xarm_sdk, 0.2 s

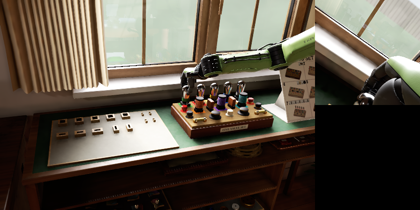R 389 -626 136, 0 -32 -95, -2 -95 32, 33, tips 16 22 124, 24 69 125, 7 70 125, -10 44 56. Base. Camera 870 372 569, -30 -85 -43, -95 32 3
arm.set_servo_cartesian([389.2, -626.0, 135.5, 161.4, -0.5, -1.0])
arm.set_gripper_position(288)
arm.move_thumb(15.5, 21.9, 124.2)
arm.move_index(23.7, 68.9, 125.4)
arm.move_middle(6.7, 69.9, 125.1)
arm.move_ring(-10.0, 43.5, 56.0)
base.move(0.0, 0.0, 0.0)

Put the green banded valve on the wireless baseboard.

arm.set_servo_cartesian([389.2, -626.3, 136.3, 161.4, -0.6, -0.9])
arm.set_gripper_position(235)
arm.move_thumb(15.3, 23.3, 123.5)
arm.move_index(23.4, 68.3, 124.9)
arm.move_middle(5.9, 69.4, 124.6)
arm.move_ring(-9.9, 43.6, 56.0)
base.move(-0.1, 0.0, 0.0)
